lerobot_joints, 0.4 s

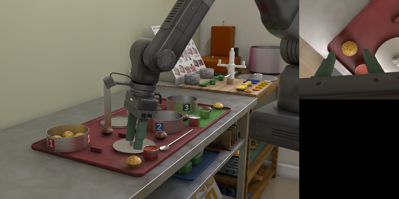R joints -65 50 95 -1 26 4, 336 430 77, 8 15 -98, 88 -48 0, 57. Torso joints 482. Base. Camera -274 1073 406, 63 -73 -24, -76 -65 0
{"j1.pos": -64.9, "j2.pos": 49.7, "j3.pos": 94.7, "j4.pos": -1.3, "j5.pos": 25.5, "j6.pos": 4.4, "grip.pos": 52, "t1.pos": 482.0, "forward.pos": 0.0, "left.pos": 0.0, "turn_left.pos": 0.0}

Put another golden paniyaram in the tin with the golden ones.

{"j1.pos": -64.8, "j2.pos": 55.6, "j3.pos": 94.2, "j4.pos": -1.7, "j5.pos": 20.1, "j6.pos": 4.7, "grip.pos": 52, "t1.pos": 482.0, "forward.pos": -0.1, "left.pos": 0.1, "turn_left.pos": 0.0}
